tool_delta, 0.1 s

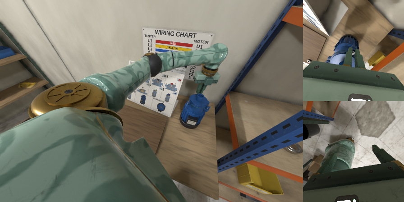R 328 609 -202, 0 100 -1, 47 -1 -88, 110. L 280 385 448, 0 100 0, 100 0 -1, 9. Base. Head 55 46. Camera 596, 0 72 69, 100 0 0

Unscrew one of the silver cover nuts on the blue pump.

R500500500 L500500500500500492515 B500500500
